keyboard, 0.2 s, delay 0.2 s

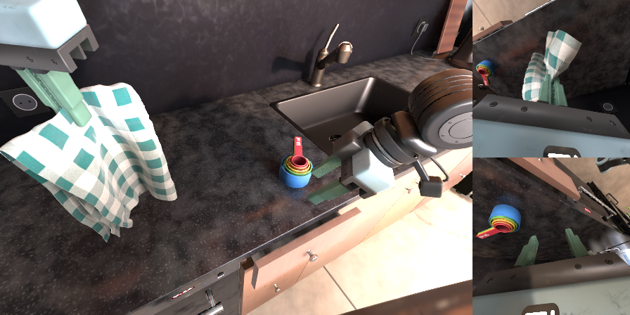R 151 314 257, -47 86 18, -34 1 -94, 55. L -193 141 223, -4 99 17, -99 -6 13, 3. Base. Head -12 44. Camera 1380, 0 69 72, 100 0 0

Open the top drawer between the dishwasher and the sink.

B -11 11 -7.2
